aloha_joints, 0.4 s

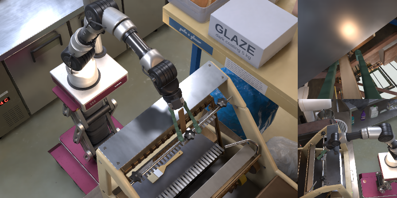R joints -16 24 -19 81 7 41 25, 723 24 1401, 57 -3 -82, 38 89 24, 54. Torso joints 391. Camera 1167 -545 2651, -43 37 -82, 68 73 -3
[-0.287, 0.411, -0.332, 1.405, 0.130, 0.719, 0.429, 0.57, 0.391]

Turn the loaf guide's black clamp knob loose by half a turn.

[-0.286, 0.412, -0.331, 1.402, 0.132, 0.724, 0.430, 0.34, 0.391]
